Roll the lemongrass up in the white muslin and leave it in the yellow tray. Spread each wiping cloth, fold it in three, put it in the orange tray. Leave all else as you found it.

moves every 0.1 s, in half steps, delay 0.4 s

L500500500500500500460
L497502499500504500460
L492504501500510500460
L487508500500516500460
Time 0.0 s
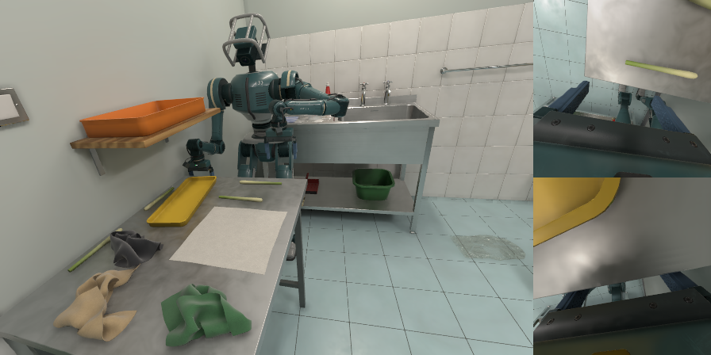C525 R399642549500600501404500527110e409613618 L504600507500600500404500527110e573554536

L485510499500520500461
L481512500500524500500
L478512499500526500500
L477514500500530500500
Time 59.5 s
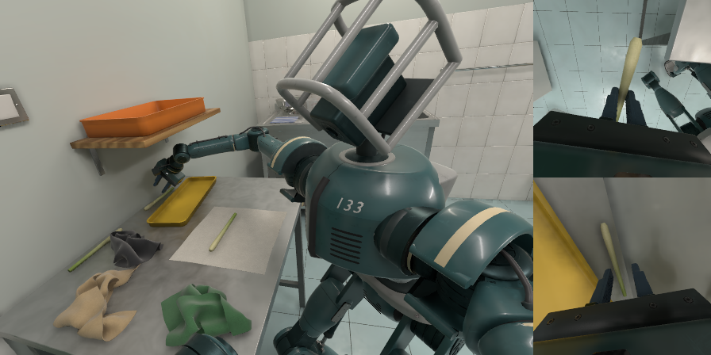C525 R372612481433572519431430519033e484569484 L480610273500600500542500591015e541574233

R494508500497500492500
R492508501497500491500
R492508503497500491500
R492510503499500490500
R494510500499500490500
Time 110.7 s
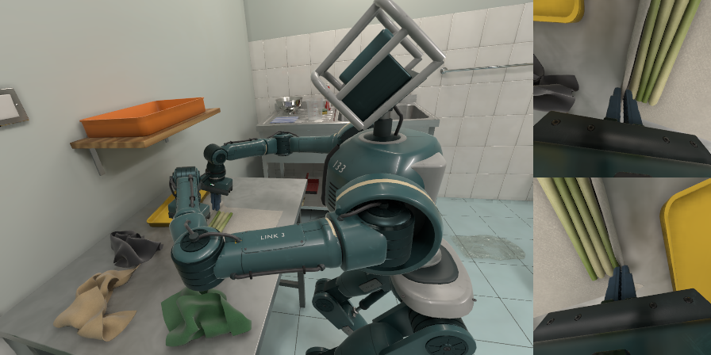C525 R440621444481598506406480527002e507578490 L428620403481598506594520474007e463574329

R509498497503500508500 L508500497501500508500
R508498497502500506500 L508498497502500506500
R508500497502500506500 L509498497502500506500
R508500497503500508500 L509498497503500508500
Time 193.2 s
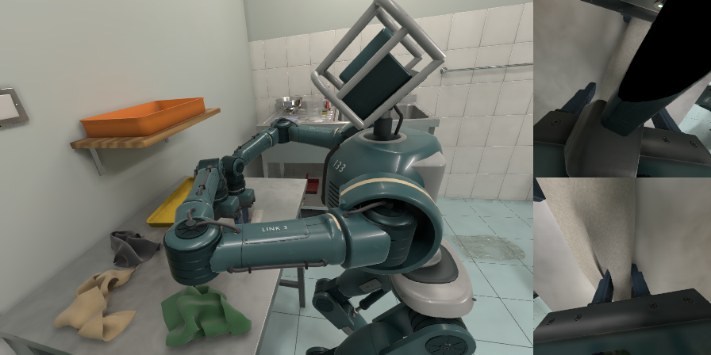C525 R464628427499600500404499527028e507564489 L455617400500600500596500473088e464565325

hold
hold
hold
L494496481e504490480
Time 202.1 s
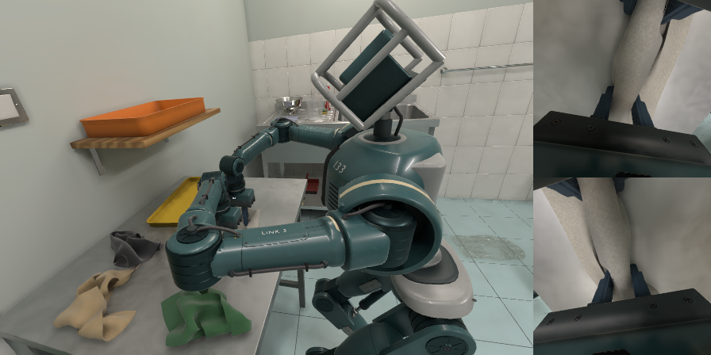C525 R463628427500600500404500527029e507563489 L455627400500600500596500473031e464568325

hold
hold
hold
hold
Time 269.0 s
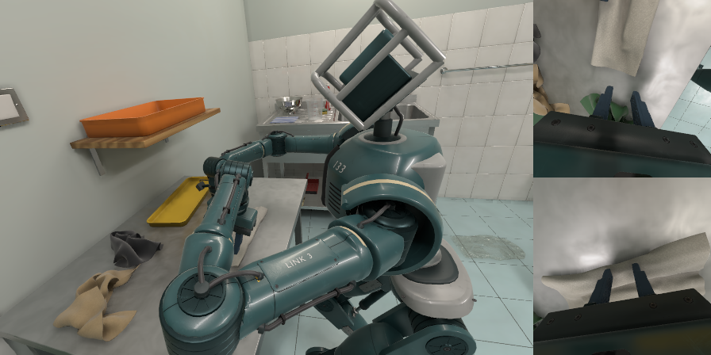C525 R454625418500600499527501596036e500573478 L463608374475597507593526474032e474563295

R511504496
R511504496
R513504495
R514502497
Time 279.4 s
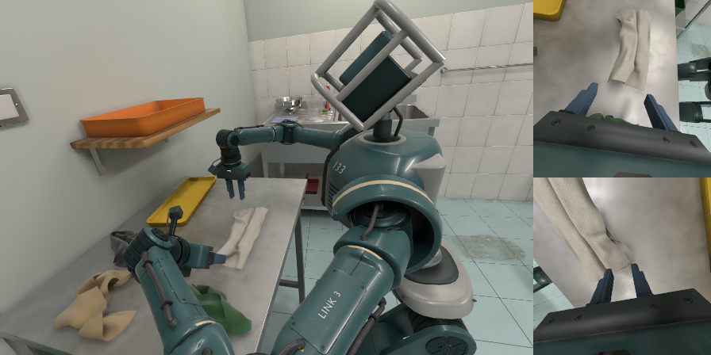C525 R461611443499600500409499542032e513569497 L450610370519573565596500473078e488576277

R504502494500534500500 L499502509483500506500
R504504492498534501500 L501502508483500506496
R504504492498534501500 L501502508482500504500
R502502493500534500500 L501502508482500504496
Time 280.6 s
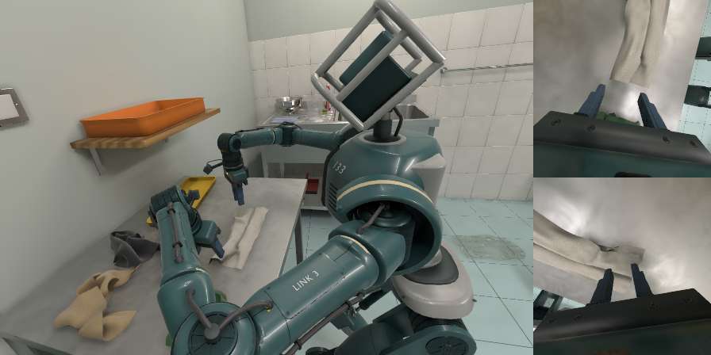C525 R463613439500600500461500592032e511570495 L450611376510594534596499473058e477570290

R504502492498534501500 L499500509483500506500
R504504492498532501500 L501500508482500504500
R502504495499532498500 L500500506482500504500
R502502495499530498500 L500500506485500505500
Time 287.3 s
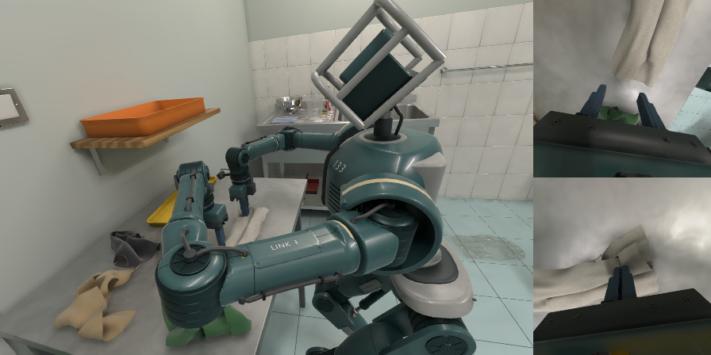C525 R467624436500600500527500596002e513575497 L450611380500600500596500473055e468563307

hold
R500504500500500500504
hold
hold
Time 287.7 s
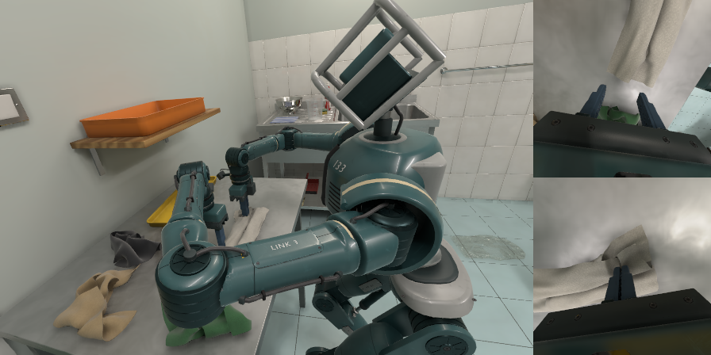C525 R467624436500600500527500596002e513575497 L450611380500600500596500473055e468563307

hold
hold
hold
hold
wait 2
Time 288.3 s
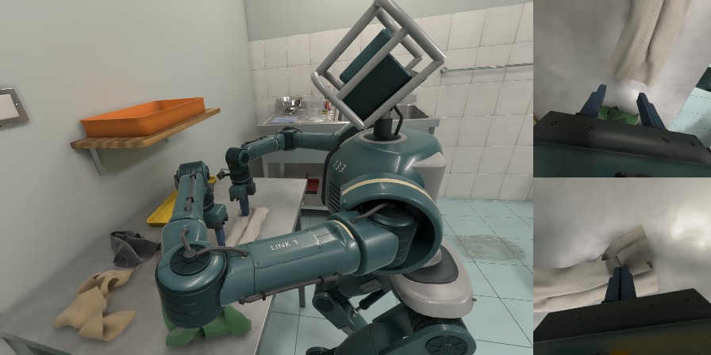C525 R467624436500600500527500596002e513575497 L450611380500600500596500473055e468563307

R502502499
R504492499
R506480500
R510470499
R511466496
R509466497
R508472497501498497500
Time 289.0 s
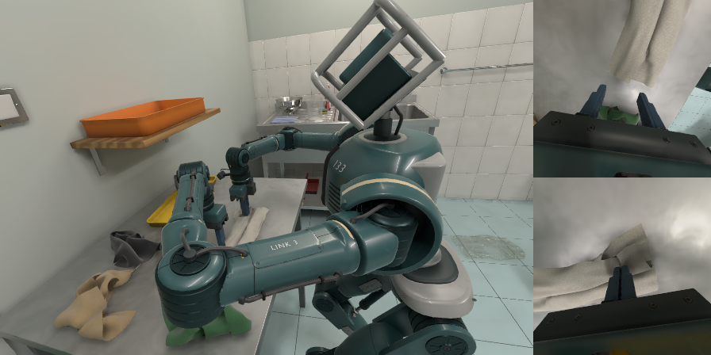C525 R468623436500600500527500596002e513574497 L450612380500600500596500473055e468564307

R506484498
hold
hold
hold
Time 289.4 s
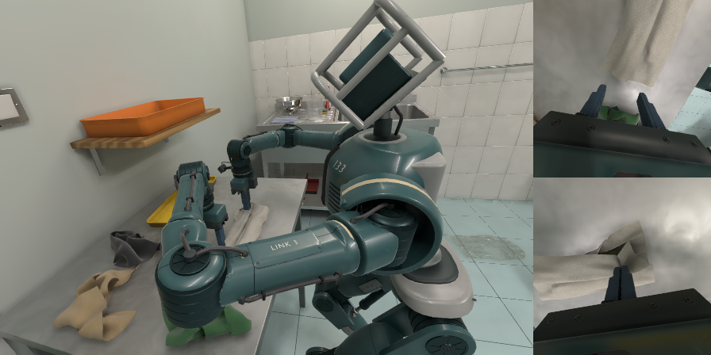C525 R470616436500600500527500596002e513571497 L450611380500600500596500473055e468563307

hold
hold
hold
hold
hold
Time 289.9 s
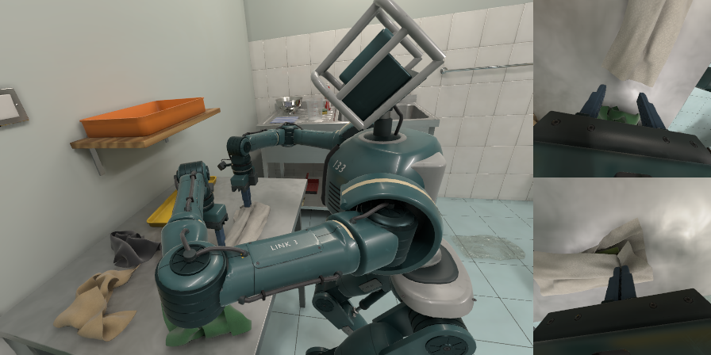C525 R470615435501600500526500596002e513571497 L450611380500600500596500473055e468563307

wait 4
L499502503500494500496
L499502504500486500500
L498502505500482500500
L498502505500480500496
L498504507500478500500
L496504508500476500496e498496507
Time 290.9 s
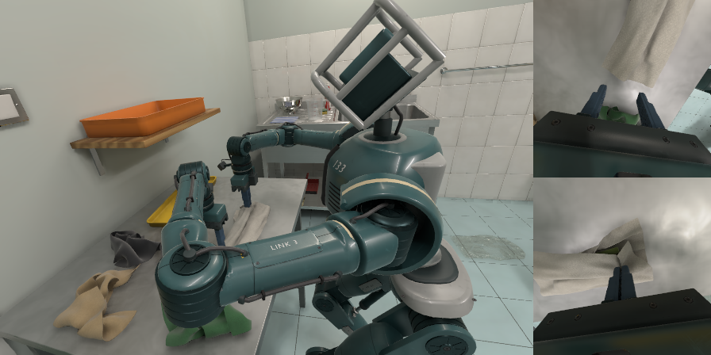C525 R470615435501600500526500596002e513571497 L450612381500600500597500477051e468564308

L496504508500472500500
L497504510500468500496
L495506510500468500500
L495506510500466500496
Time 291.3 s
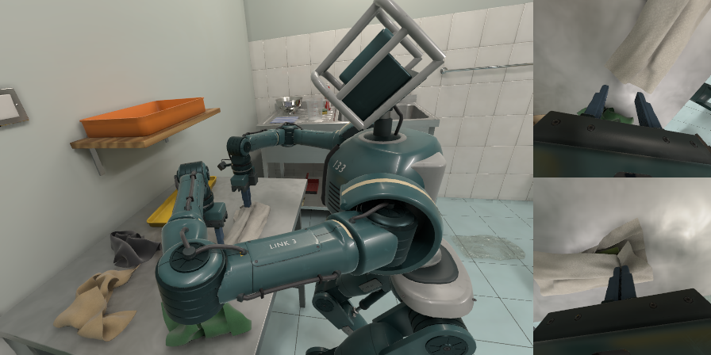C525 R470615435501600500526500596002e513571497 L449612382500600500600500493043e468563309

L495504510502466499500
L497504510502466499496
L497506510500466500500e498494511
L495506510500466500497
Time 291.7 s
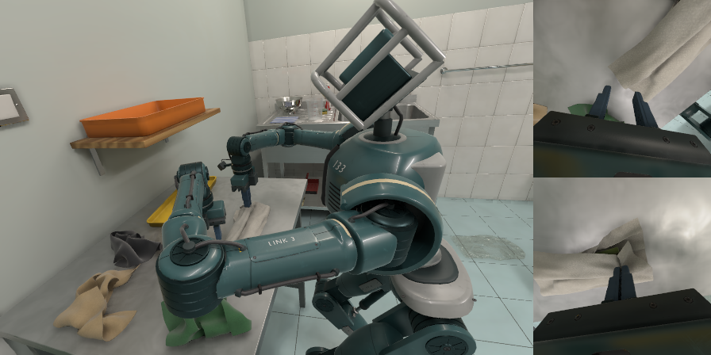C525 R470615435501600500527500596002e513571497 L448613384500600500598500518035e467564311

L495504510500466500500
L495504510500466500500
L495506510500466500500
L497506510500466500500
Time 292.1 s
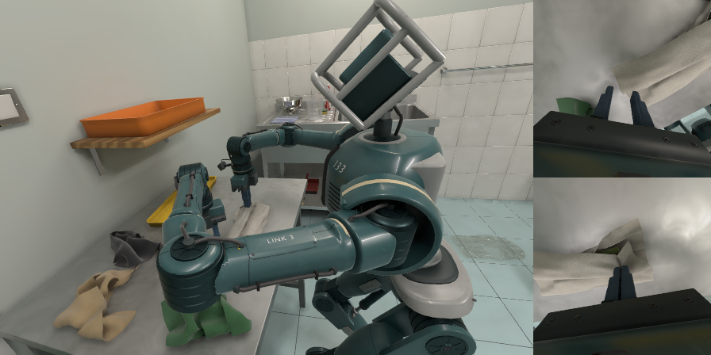C525 R470615435501600500526500596002e513571497 L447615386500600500591500542028e466563313

L497504510500466500500
L495504510500466500500
L495506510500466500500
L495506510500466500500
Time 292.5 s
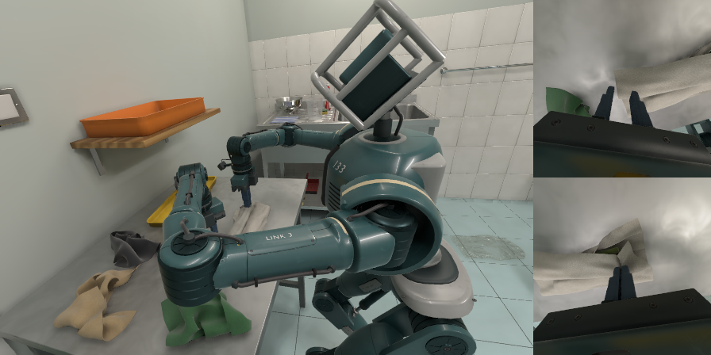C525 R470615435501600500526500596002e513571497 L446616388500600500577500564028e466564315

L495504510501466502500e499494509
L497504510501466502500
L497504510500468500500
L497506510500470500500
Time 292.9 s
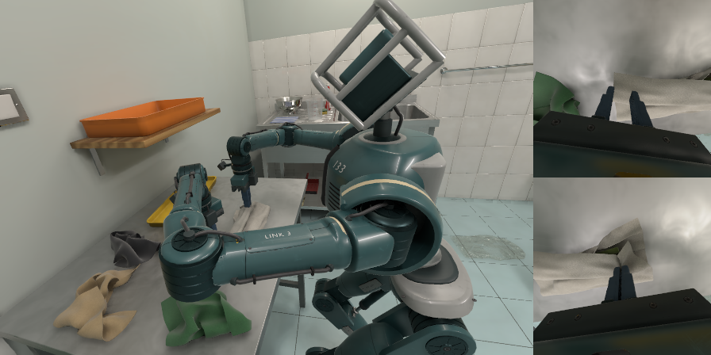C525 R470615435501600500526500596002e513571497 L445617390500600500558500581028e465564318

L496508508500474500500
L498512505502478499500
L499526503502488499500
L499538503500496500500
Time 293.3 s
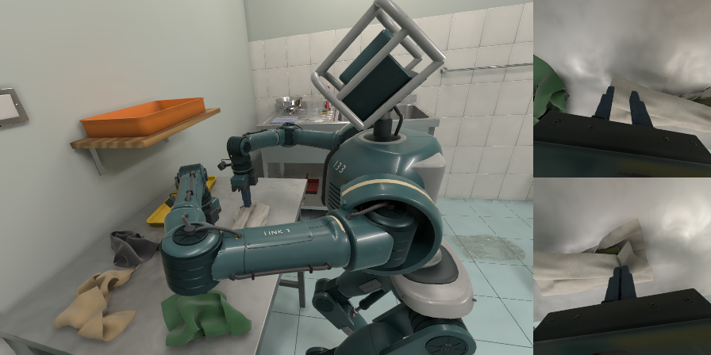C525 R470615435501600500526500596002e513571497 L445618393500600500537500593028e465564320

L500538500
L500530500
L500518500
hold
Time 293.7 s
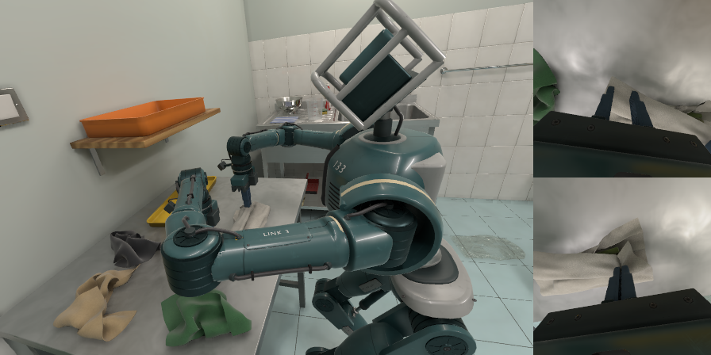C525 R470615435501600500526500596002e513571497 L444623393500600500527500596028e464566320

hold
hold
hold
L500502500
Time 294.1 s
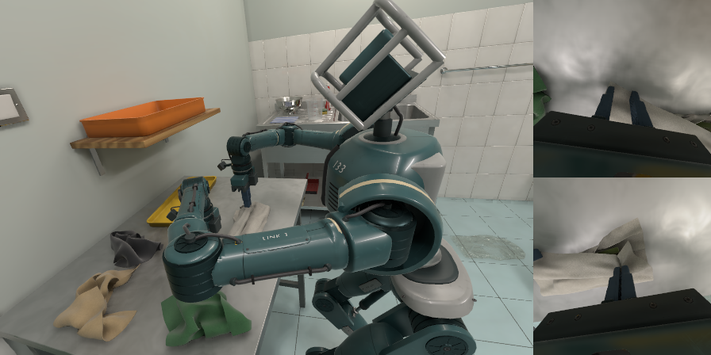C525 R470615435501600500526500596002e513571497 L444627393500600500527500596028e464568321

L500504500
L500506500
L500506500
L500506500
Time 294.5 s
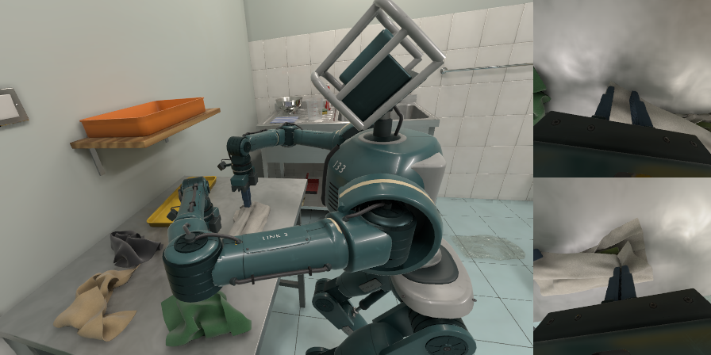C525 R470615435501600500527500596002e513571497 L444627393500600500527500596028e464568321

L500508500
hold
L500506500
hold
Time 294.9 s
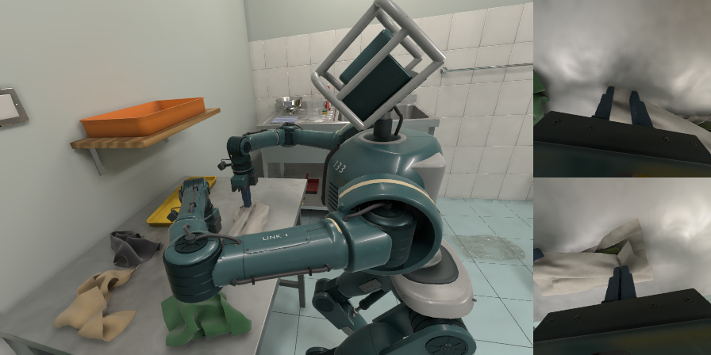C525 R470615435501600500526500596002e513571497 L444628393500600500527500596028e464569321

hold
hold
L500506500500500500494
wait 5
L500506500500500500494
hold
L499506498500500500494
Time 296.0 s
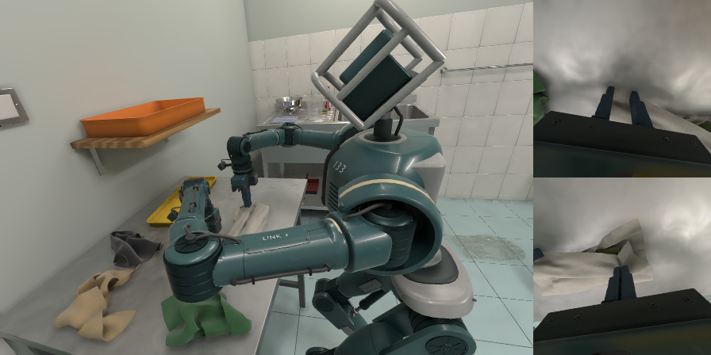C525 R470615435501600500526500596002e513571497 L444628393500600500527500596028e464569321

hold
L499506498500500500496
hold
L502506499500500500497
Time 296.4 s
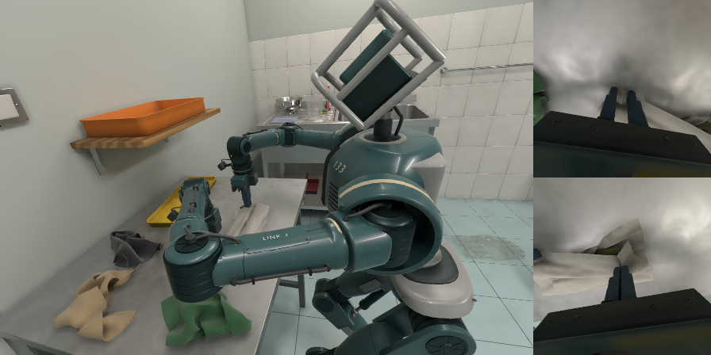C525 R470615435500600500526500596002e513571497 L444628394500600500527500596014e464569321

hold
L499506498499498498497
hold
L499508498498500501500
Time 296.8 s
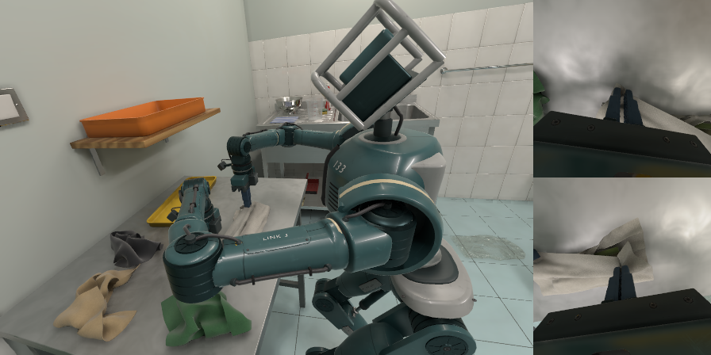C525 R470615435500600500526500596002e513571497 L444628394500600501527499596004e464569321

L499506496498500501504
hold
hold
hold
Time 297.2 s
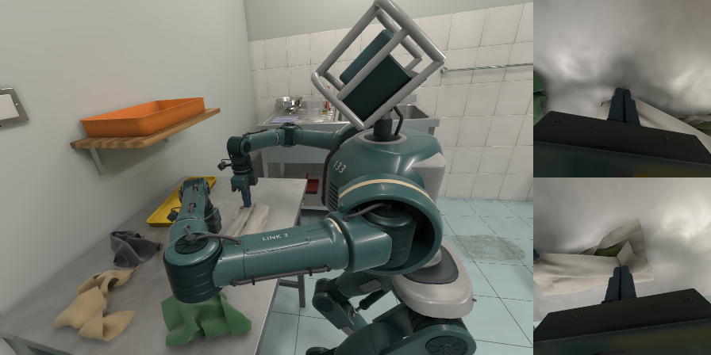C525 R470615435500600500526500596002e513571497 L444628394500600501527499596002e464569321

hold
hold
L499508498
hold
L499506496
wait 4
R502496499 L501500497
R504492499501502502500 L503492497
R508490497 L503484497
R510490499 L504478499
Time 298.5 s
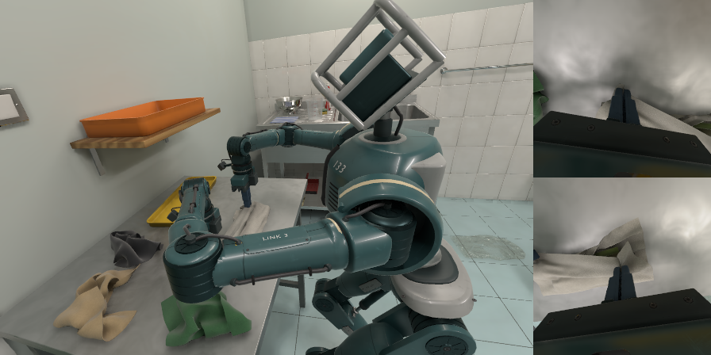C525 R470615435500600500526500596002e513571497 L444628394500600501527499596002e464569321

R510490499 L504476499
R509490497 L506476498
R513490495499500498500 L509474497498502501500
R515490495 L513472495
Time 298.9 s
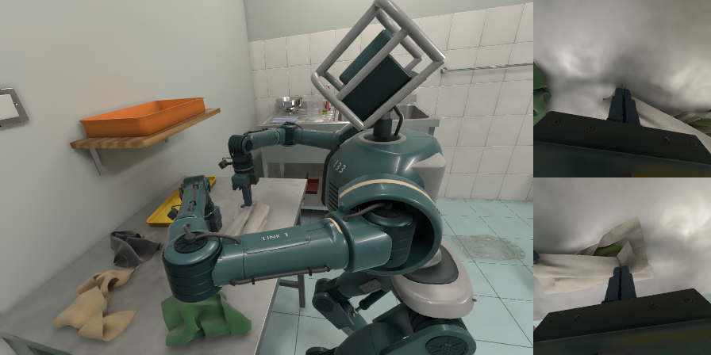C525 R472613435499600500527500596002e513570497 L445625393500600500527500596002e464568320

R518490496499500496500 L515472495500500500500
R521490495498500494500 L519472494
R523490492497500492500 L523470492
R525492492499500492500 L525468492
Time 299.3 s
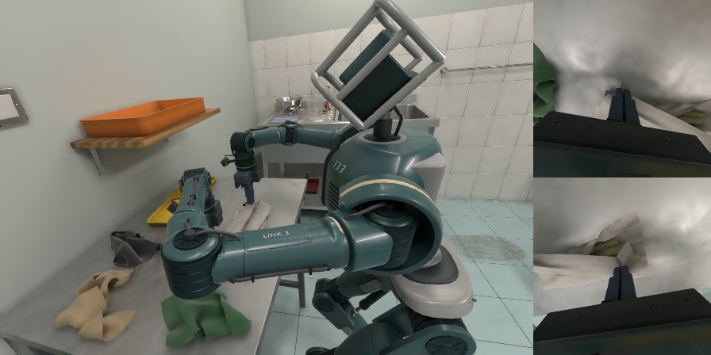C525 R474611434500600500527500596002e513570497 L447619393500600499528501596002e465565320

R525494492499500492500e503486503 L525470492
R525494493497500491500e503484503 L526472491499500498500e505482490
R525496493497500491500e506486506 L530476490499500496500
R525500492497500491500e503486501 L536480488498500494500
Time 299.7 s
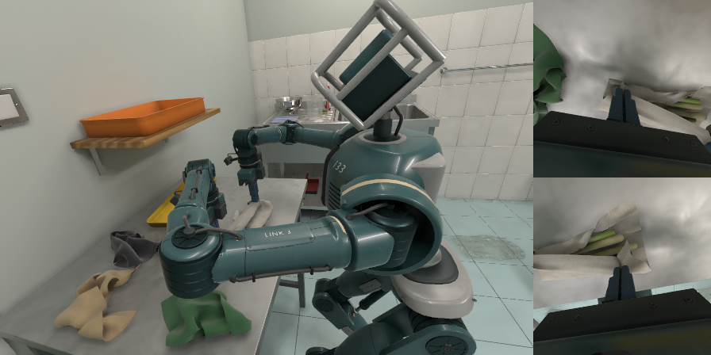C525 R479609433505600499527500596002e513569498 L452613391500600500527500596002e465562317

R525502492497500491500 L538486487498500494500
R525500493497500491500 L538484487498500494500
R527500493497500491500 L538486489498500494500
R526500491497500491500 L538488489497500492500
